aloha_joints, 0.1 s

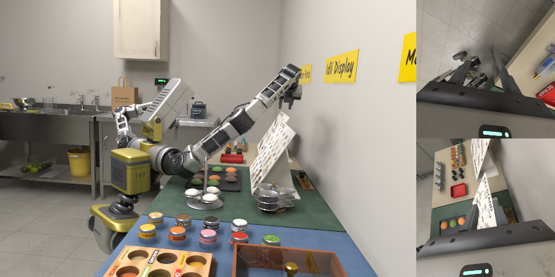R joints 150 42 -123 36 -38 95 -37, 501 -380 352, 57 47 -67, 63 -78 -1, 32. L joints 149 61 -120 108 -58 105 100, 352 297 110, 0 0 -100, 83 -56 0, 66. Torso joints 192. Base. Camera -730 -1200 441, 67 72 -17, 74 -68 4
[2.604, 1.071, -2.095, 1.884, -1.009, 1.824, 1.739, 0.60, 2.618, 0.729, -2.154, 0.620, -0.658, 1.664, -0.653, 0.29, 0.192, 0.000, 0.000, 0.000]

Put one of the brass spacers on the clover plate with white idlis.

[2.604, 1.070, -2.095, 1.884, -1.010, 1.823, 1.740, 0.60, 2.604, 0.832, -2.134, 0.670, -0.673, 1.615, -0.709, 0.29, 0.192, 0.000, 0.000, 0.000]
